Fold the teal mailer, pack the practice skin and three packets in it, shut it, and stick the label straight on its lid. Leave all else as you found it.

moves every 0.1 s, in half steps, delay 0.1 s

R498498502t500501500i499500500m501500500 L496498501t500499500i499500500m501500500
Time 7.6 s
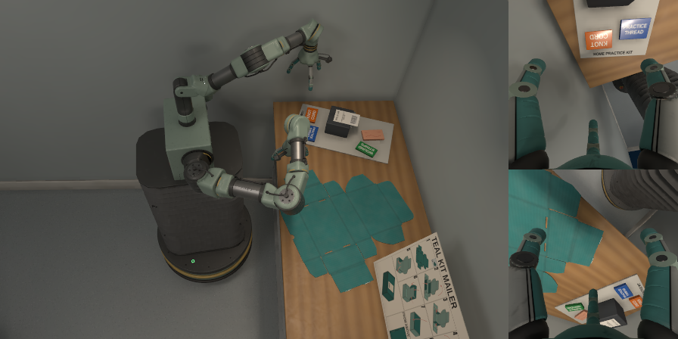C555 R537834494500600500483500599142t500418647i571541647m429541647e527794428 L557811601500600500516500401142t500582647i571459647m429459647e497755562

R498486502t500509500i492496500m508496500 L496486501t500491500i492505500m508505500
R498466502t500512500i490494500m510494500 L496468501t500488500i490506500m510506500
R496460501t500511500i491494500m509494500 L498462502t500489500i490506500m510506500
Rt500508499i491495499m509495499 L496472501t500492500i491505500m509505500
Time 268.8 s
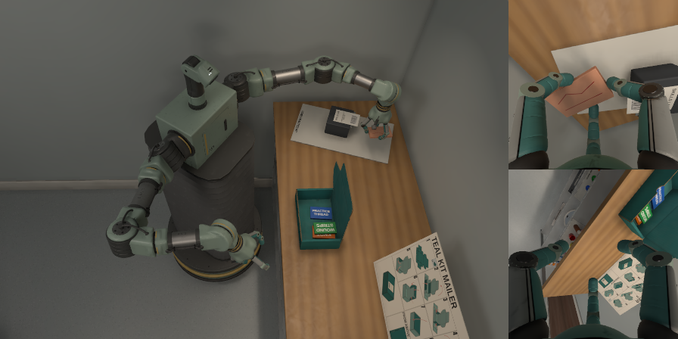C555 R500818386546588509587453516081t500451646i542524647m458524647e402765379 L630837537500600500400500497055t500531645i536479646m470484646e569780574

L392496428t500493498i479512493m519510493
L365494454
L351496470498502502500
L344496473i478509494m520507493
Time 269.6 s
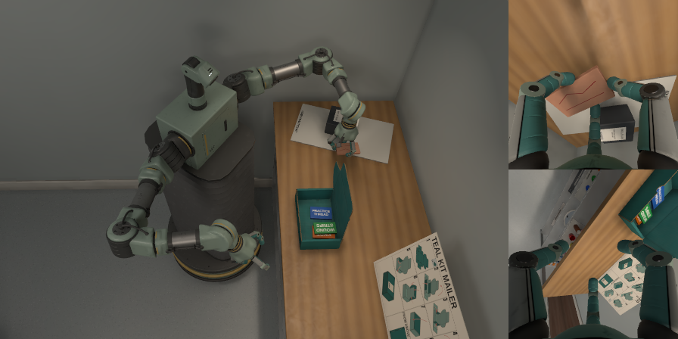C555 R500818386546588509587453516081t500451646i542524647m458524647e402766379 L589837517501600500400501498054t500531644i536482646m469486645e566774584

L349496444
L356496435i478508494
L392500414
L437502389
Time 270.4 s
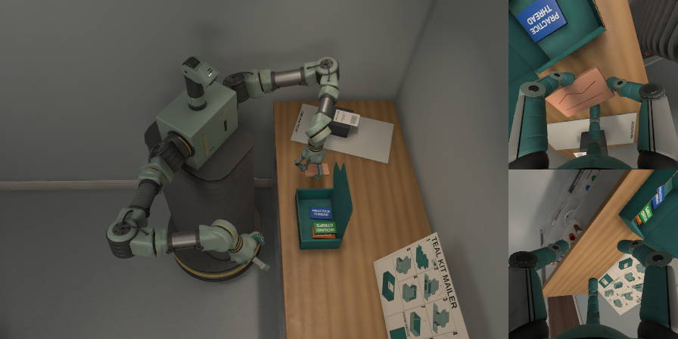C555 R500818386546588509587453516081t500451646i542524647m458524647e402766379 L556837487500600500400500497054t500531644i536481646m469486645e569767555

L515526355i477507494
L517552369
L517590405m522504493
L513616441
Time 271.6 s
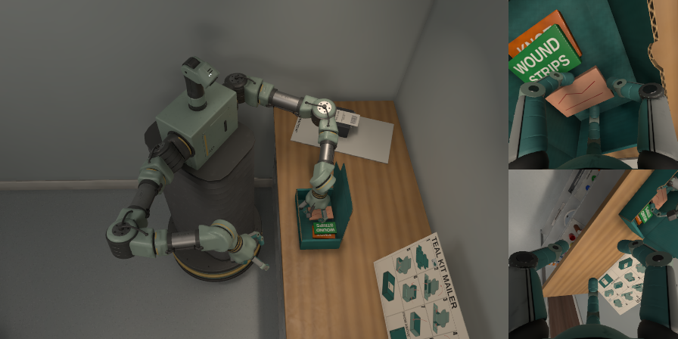C555 R500818386546588509587453516081t500451646i542524647m458524647e402766379 L560863453500600500400500498054t500530644i536481646m469485646e564787522

L499498504
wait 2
Lt500494498m522504493
L501498504
L503498507
hold
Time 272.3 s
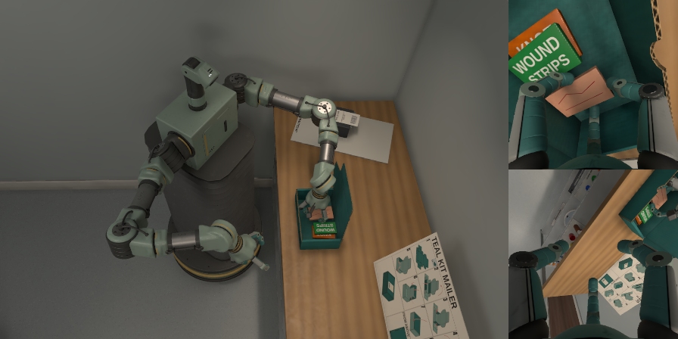C555 R500818386546588509587453516081t500451646i542524647m458524647e402766379 L560863453500600500400500498054t500530644i536481646m469485646e565787522

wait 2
Lt500495498i480508495m519505494
Lt500498499i491503498m508502498
Lt500501500i500499500m499500500
Lt500502500i501499500m498499500
Lt500503500i502498500m498498500
Lt500504500i503498500m498498500
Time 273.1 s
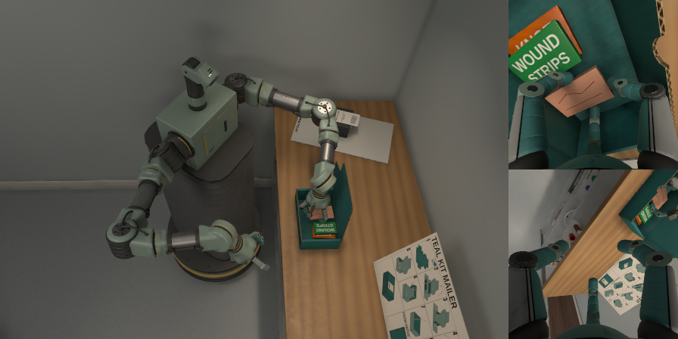C555 R500818386546588509587453516081t500451646i542524647m458524647e402766379 L561863454500600500400500498058t500532644i538480646m467484646e565787522

Lt500513501i509494500m491493500
Lt500518502i513491500m486489500
Lt500516502i510493500m489491501
Lt500513501i504497500
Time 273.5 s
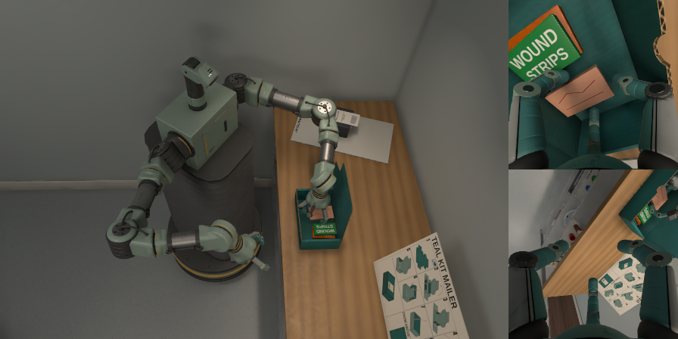C555 R500818386546588509587453516081t500451646i542524647m458524647e402766379 L561863454500600500400500498078t500543646i545475647m460478646e565787522

Lt500509500i499500500
Li497501500
Lt500504500
Lt500501500i498501500
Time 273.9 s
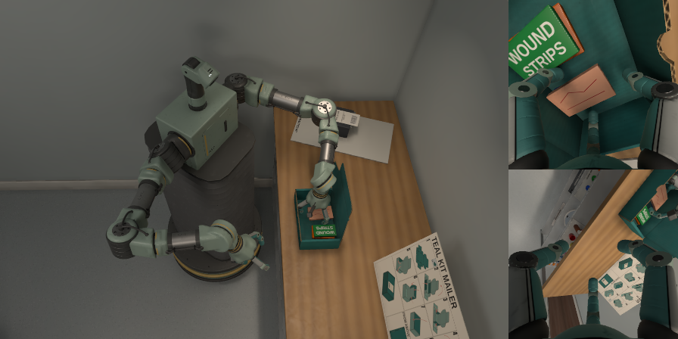C555 R500818386546588509587453516081t500451646i542524647m458524647e402766379 L561863454500600500400500498095t500557647i549472646m453473647e565787522

L498496502
L498482502t500499500
L498462502t500498500
L499426504t500497500
L499394506t500497500
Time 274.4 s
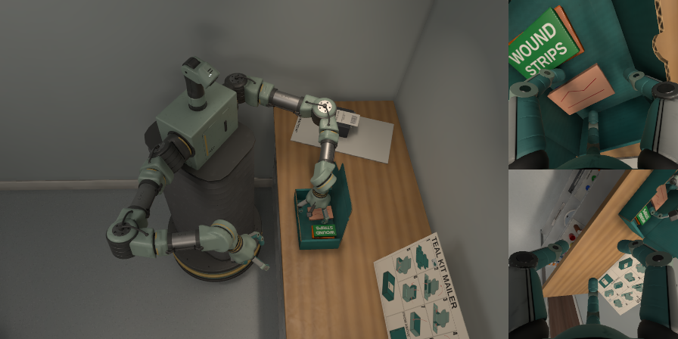C555 R500818386546588509587453516081t500451646i542524647m458524647e402766379 L560861453500600500400500498094t500557647i547473646m453473647e565785522

L493380531
L484388560
L484422564t500499500
L489458545
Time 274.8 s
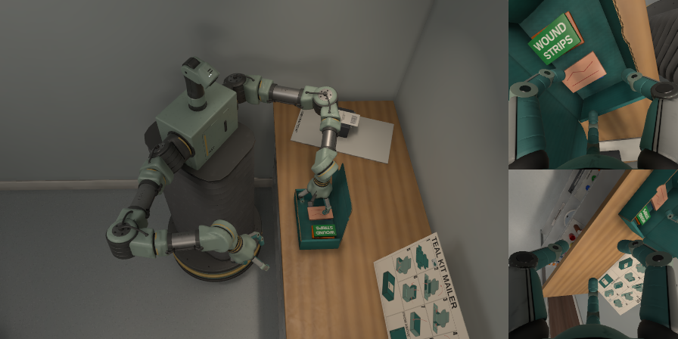C555 R500818385546588509587453516081t500451646i542524647m458524647e402766379 L559844457500600499400500498092t500555647i547473646m453473647e565773527

hold
hold
hold
hold
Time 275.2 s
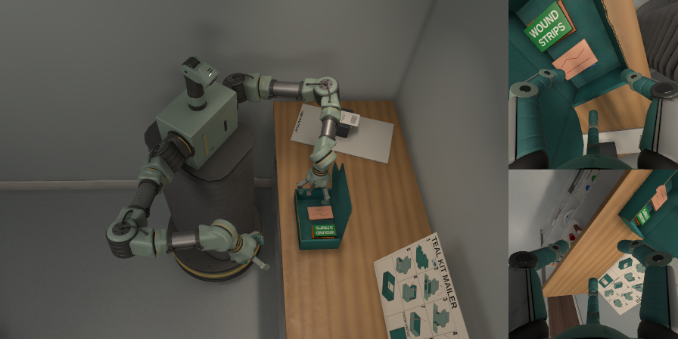C555 R500818386546588509587453516081t500451646i542524647m458524647e402766379 L558839462500600500400500498092t500554647i547473646m453473647e566768532

L499496504 B500499502
B499493508
B498484517
B497474527
